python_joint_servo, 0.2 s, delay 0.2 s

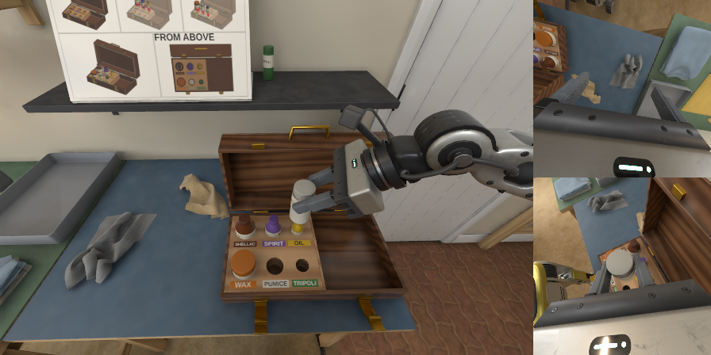R joints 66 61 -68 133 -90 51 -11, 355 -63 278, 16 72 -67, 98 -22 1, 38. L joints 168 87 -136 120 109 -115 37, 291 385 382, 0 0 -100, -3 100 0, 110. Torso joints 484. Base. Head 0 45. Camera 121 0 560, 71 0 -71, 0 -100 0
right.servo_j([1.157, 1.060, -1.190, 2.316, -1.576, 0.892, -0.188])
right.gripper.move(0.038)
left.servo_j([2.927, 1.527, -2.382, 2.088, 1.904, -2.011, 0.640])
left.gripper.move(0.110)
torso.move(0.484)
base.move(0.000, 0.000, 0.000)
head.move(0.001, 0.787)

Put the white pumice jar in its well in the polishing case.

right.servo_j([1.007, 0.959, -1.308, 2.301, -1.806, 0.800, -0.199])
right.gripper.move(0.034)
left.servo_j([2.927, 1.525, -2.381, 2.086, 1.907, -2.012, 0.641])
head.move(0.001, 0.785)
